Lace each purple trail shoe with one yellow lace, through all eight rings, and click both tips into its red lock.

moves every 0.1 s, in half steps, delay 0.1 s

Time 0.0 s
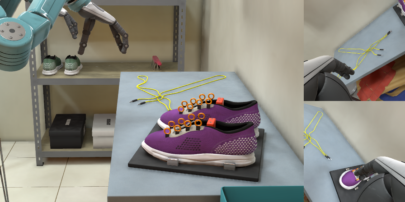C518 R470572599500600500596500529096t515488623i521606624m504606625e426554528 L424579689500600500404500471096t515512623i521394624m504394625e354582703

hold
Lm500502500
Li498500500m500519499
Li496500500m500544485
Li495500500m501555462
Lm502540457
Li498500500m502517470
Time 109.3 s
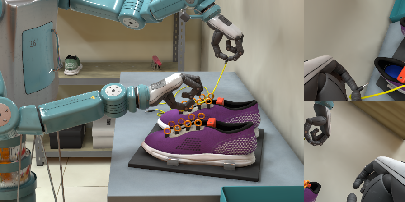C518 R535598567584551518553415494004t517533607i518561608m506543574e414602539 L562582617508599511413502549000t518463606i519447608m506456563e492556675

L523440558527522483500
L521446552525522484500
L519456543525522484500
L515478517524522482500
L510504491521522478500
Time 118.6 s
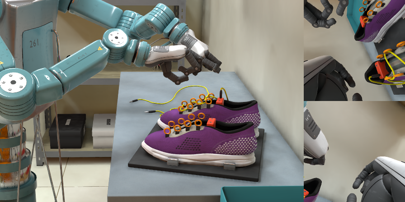C518 R532585570560579513579443480004t517533607i518561608m506543574e427582525 L551588606567571523464504593007t517469606i518437607m506456574e489570683

L500498541485494532500
L485508547485494532500
L468520555483492533500
L451534562485492532500
L442542566485494531500
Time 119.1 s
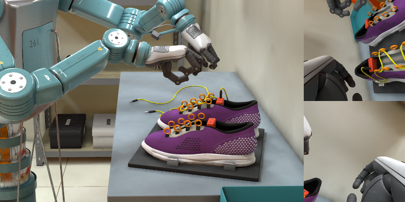C518 R532585570560579513579443480004t517533607i518561608m506543574e427582525 L548590617542590515457505590007t517469606i518437607m506456574e489570693

L438546567485494531500
L437548569485494531500
L437548569487494532500
L437548569487494532500
L437548569485494532500
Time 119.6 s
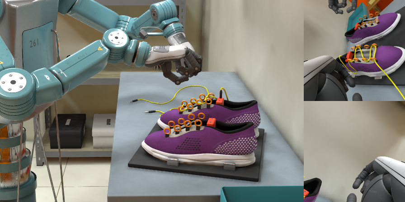C518 R532585570560579513579443480004t517533607i518561608m506543574e427582525 L531602634515599504451504587007t517469606i518437607m506456574e480580713

L439550569485494531500
L440552566487496530500
L445556559488496528500
L460564545491496521500
L474570529493498514500
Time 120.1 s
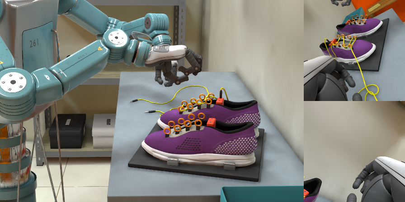C518 R532585570560579513579443480004t517533607i518561608m506543574e427582525 L514615651489599491446501584007t517469606i518437607m506456574e466584732

L487560514
L495542503
L500522500
hold
hold
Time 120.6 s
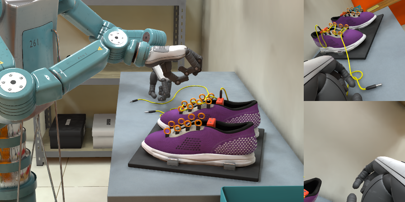C518 R532585570560579513579443480004t517533607i518561608m506543574e427582525 L510628655483598488445500584007t517469606i518437607m506456574e460587735

hold
L499504494500508500500
L495510487500516500500
L491516480500526500500
L488520476500532500500
